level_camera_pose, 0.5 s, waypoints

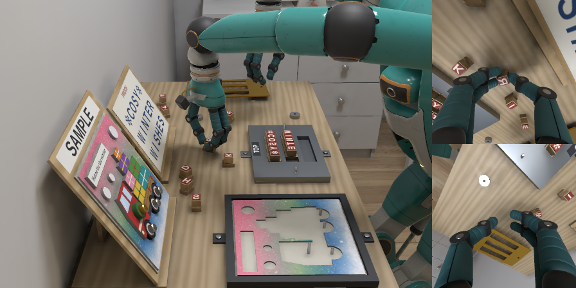R 115 455 1151, -1 100 -1, -74 -1 -67, 21, tips 0 -19 145, 12 18 146, -12 18 147. L -23 530 964, 1 100 0, -73 1 68, 13, tips 0 16 144, 12 -13 145, -12 -16 146. Base. Camera 1408, 0 49 87, 100 1 0
R529614538499600499426499433021t500500500i500500500m500500500 L494633491501600500427501568013t500500500i500500500m500500500 B500500500

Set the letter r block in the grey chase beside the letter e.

Rt500500499 L495623491501600500427500568000t500493498i500504499m500508498
